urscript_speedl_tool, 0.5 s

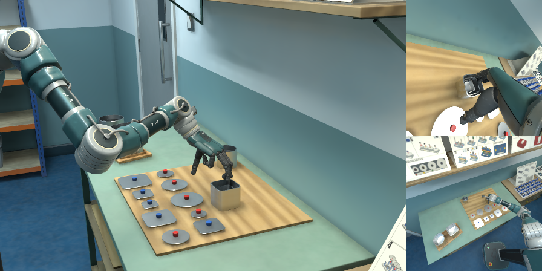R 14 583 1387, 0 100 0, 95 0 -30, 95, tips 15 -12 123, 21 105 124, 5 90 122, -13 106 121, -21 37 55. Base. Camera 1510, -1 32 95, 100 2 0

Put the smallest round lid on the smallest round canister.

speedl(in_tool([-0.056, 0.076, -0.068, 0.00, 0.00, 0.00]), a=5)
rq_move(2)
set_thumb([0.000, 0.000, 0.000])
set_index([0.000, 0.000, 0.000])
set_middle([-0.001, 0.007, 0.006])
set_ring([0.000, 0.000, 0.000])
set_little([0.000, 0.000, 0.000])
set_base([0.000, 0.000, 0.000])
